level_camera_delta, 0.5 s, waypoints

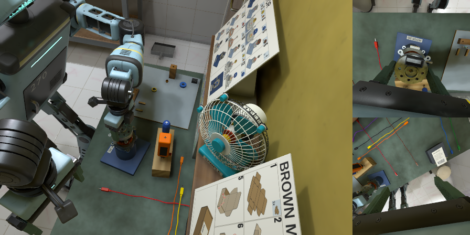R -191 520 154, 0 100 0, -45 0 -89, 110. L -127 757 487, 0 100 0, 38 0 93, 75. Base. Camera 943, 7 81 59, 100 -9 0

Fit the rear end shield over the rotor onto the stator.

R500500500 L500536500500500500495
